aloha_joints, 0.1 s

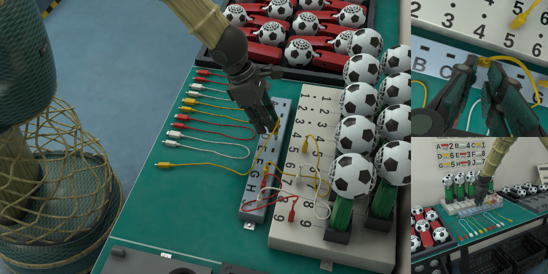R joints 143 -9 -11 102 27 -20 -13, 841 -262 84, 40 -8 -91, -19 -98 1, 17. Torso joints 518. Camera 798 -1071 889, -9 68 -73, 100 8 -5
[2.504, -0.159, -0.186, 1.789, 0.472, -0.356, -0.232, 0.15, 0.518]

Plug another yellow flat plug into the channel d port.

[2.501, -0.164, -0.183, 1.788, 0.474, -0.353, -0.228, 0.00, 0.518]
